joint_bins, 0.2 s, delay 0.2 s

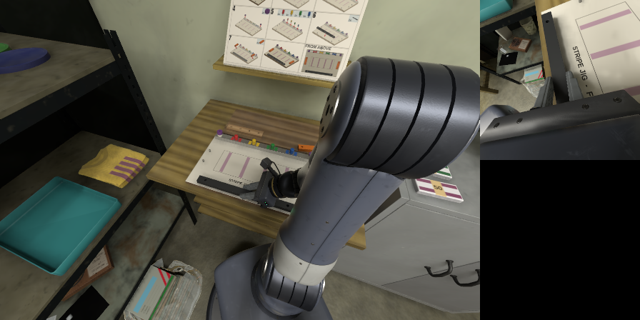R joints 34 15 135 68 55 38, 331 19 41, 44 61 -65, 81 -59 -1, 25. Torso joints 379. Base. Camera 15 131 601, 63 -18 -76, -28 -96 0

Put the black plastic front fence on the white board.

128 128 128 128 129 128 0 128 128 128 128
